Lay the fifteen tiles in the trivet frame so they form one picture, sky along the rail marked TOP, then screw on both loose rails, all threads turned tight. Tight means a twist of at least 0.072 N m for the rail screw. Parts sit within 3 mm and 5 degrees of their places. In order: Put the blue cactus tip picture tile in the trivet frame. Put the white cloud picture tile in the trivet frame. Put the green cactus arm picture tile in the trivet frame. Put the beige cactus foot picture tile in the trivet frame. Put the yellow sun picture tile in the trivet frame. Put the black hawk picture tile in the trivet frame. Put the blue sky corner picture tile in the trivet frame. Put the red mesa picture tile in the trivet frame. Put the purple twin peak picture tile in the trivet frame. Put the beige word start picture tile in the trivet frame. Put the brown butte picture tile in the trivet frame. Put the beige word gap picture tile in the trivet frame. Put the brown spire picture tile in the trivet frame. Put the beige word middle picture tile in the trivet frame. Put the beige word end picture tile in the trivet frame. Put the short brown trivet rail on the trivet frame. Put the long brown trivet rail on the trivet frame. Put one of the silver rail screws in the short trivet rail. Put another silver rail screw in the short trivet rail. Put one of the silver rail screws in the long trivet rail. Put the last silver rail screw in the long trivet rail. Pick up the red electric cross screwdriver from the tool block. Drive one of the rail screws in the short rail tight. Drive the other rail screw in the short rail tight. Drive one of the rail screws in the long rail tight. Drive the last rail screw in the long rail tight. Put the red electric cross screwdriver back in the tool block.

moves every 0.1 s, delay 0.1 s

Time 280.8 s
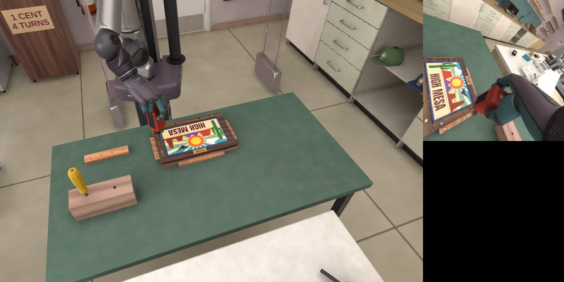C547 R453654424501600500585499447035t515521624i525572626m506572625r490542556l478542551e421565516

hold
hold
hold
R499497501
R500493502
R506489504
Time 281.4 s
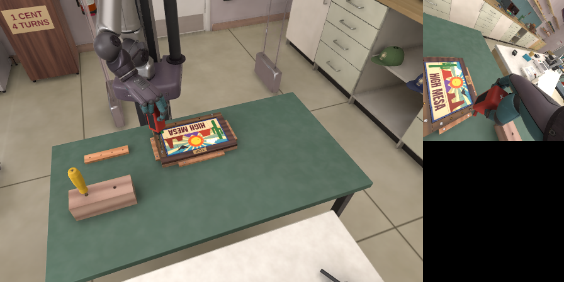C547 R453654424500600500585500447035t515521624i525572626m506572625r490542556l478542551e420565515

R513487506
R519490509
R520495509
R515500507
R509502505
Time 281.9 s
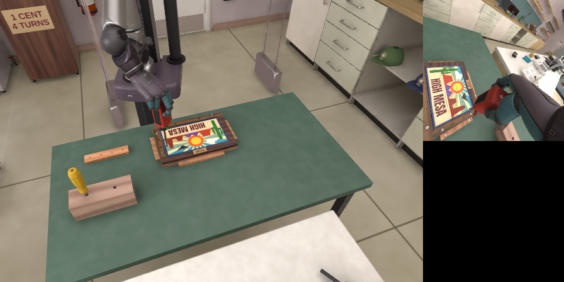C547 R460651427500600500585500447035t515521624i525572626m506572625r490542556l478542551e422565518

R503502502500500500500
hold
R499499501
hold
hold
hold
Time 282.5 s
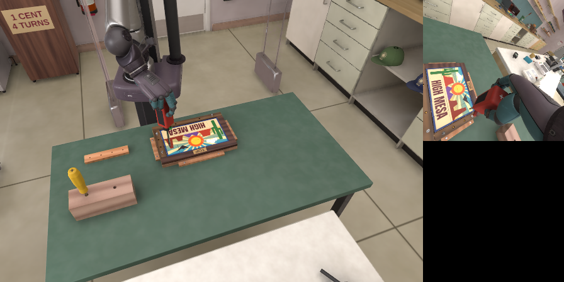C547 R461652427500600500585500447035t515521624i525572626m506572625r490542556l478542551e422565518

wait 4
Rt506543482i496476492m499479492
hold
hold
R491499497
R483500493
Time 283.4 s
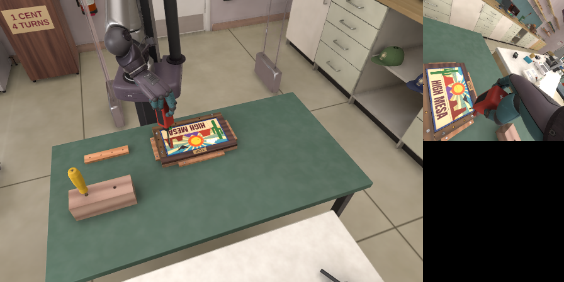C547 R461652427500600500585500447035t516521624i523572626m506571625r490542556l478542551e422565518

R477501490
R478502490
R484502493
R491502496
hold
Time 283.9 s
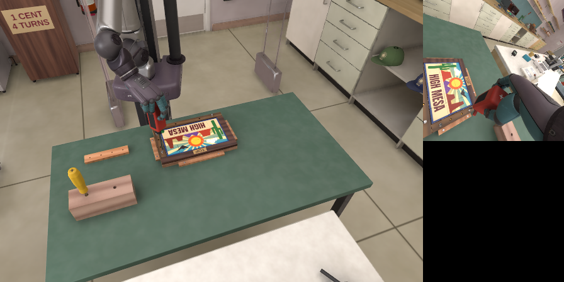C547 R454653424500600500585500447035t517521624i523572626m506571625r490542556l478542551e420565515

R498502500
R499502500t503543482
R500503501
hold
hold
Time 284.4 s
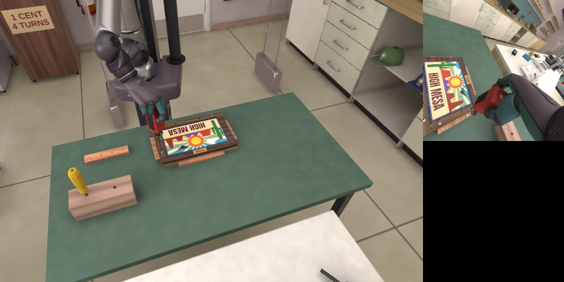C547 R453655423500600500585500447035t516521624i523572626m506571625r490542556l478542551e420565514

R499499501
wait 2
R499500501
R499502501
R499503501
R499504501
hold
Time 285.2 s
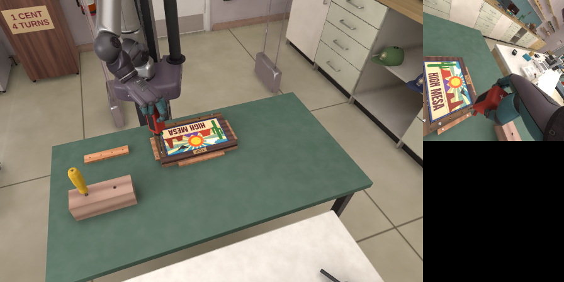C547 R453655423500600500585500447035t516521624i523572626m506571625r490542556l478542551e420565514

hold
hold
Rt503543482i499477493
R499504501
hold
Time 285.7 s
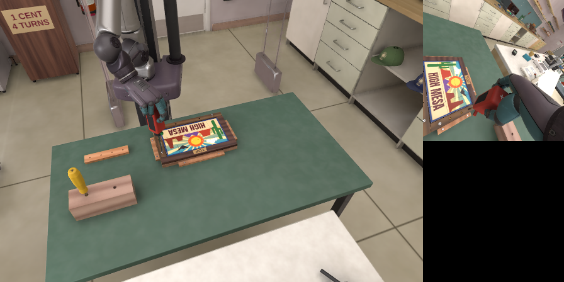C547 R453655423500600500585500447035t514521624i524571626m506572625r490542556l478542551e420565514

hold
R499504501
hold
hold
R499504501
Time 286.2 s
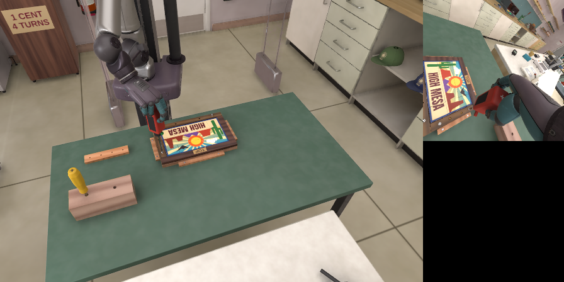C547 R453655423500600500585499447035t512521624i525571625m507572625r490542556l478542551e420565513

R499504501500501500500t507542482
hold
R499504501
hold
hold
